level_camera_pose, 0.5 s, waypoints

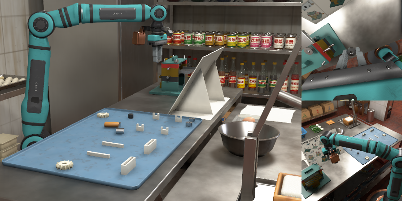R 33 290 1986, 0 100 0, -57 0 -82, 26. Base. Camera 495, 0 25 97, 100 0 0
R508573746500600500443500418026 B500500500

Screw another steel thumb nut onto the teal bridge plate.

R518567776500600500504500400001 B501499500
